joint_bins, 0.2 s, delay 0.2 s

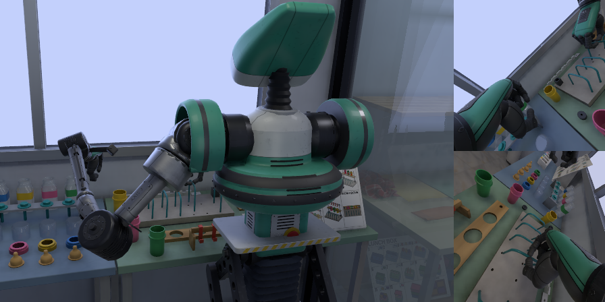R joints 82 14 -91 79 90 -58 -26, 473 91 113, 1 -16 -99, 5 99 -16, 0, tips 18 37 106, 19 53 107, 7 45 62, -10 42 56, -22 42 51. L joints -18 41 41 120 75 -66 -26, 415 421 195, 29 -10 -95, -90 31 -31, 6, tips 18 -32 106, 18 -63 108, 7 -43 74, -10 -40 66, -21 -39 60. Torso joints 290. Base. Camera -945 484 724, 89 -33 -31, -32 -94 6

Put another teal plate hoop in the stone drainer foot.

126 128 127 127 127 129 127 0 128 128 128 128 128 128 128 128 128 128 128 128 128 128 128 128 128 128 128 128 128 128 17 128 128 128 128 128 128 128 128 128 128 128 128 128 128 128 128 128 128 128
